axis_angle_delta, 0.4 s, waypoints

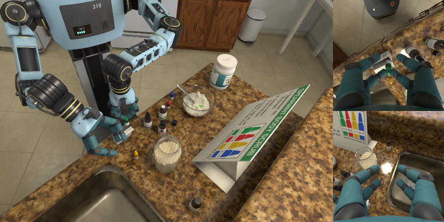R 656 -120 1135, 62 45 -64, 59 -81 0, 36, tips 19 -26 131, 19 26 131, -19 26 131, -19 -26 131. L 495 -28 1038, 0 1 -100, 25 97 1, 32, tips 19 24 131, 19 -24 131, -19 -10 127, -19 11 127. Base. Camera 954 -166 1681, -49 35 -80, 50 86 7

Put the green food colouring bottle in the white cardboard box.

right position: 0.0 0.0 0.0; gripper: 3.6; thumb: 0.0 0.0 0.0; index: 0.0 0.0 0.0; middle: 0.0 0.0 0.0; ring: 0.0 0.0 0.0
left position: 0.1 -0.3 -0.8; rotation: 0.78 -0.52 0.34 0.6; gripper: 3.2; index: 0.0 0.0 0.0; middle: 0.0 1.0 -0.4; ring: 0.0 -0.9 -0.4
base: 0.0 0.0 0.0
